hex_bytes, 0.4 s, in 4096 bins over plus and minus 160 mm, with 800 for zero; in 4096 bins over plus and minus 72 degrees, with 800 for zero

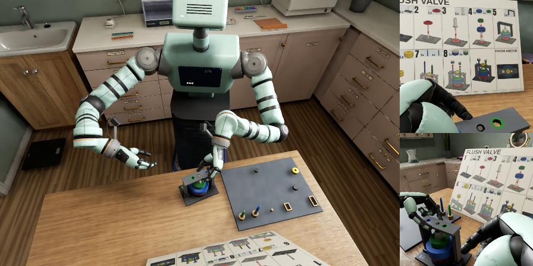R -160 604 391, 62 67 41, 56 0 -83, 18, tips 12 18 104, 13 60 105, 5 37 63. L 12 655 360, -66 69 -28, -40 -1 92, 16, tips 12 -19 104, 12 -57 105, 5 -38 53. Base. Camera 772, 1 77 64, 100 -1 0

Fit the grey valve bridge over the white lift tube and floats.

800800800800800800C798008008008008008008008008007A77FF8527FB800805FD1800800800800800800800800800800800800
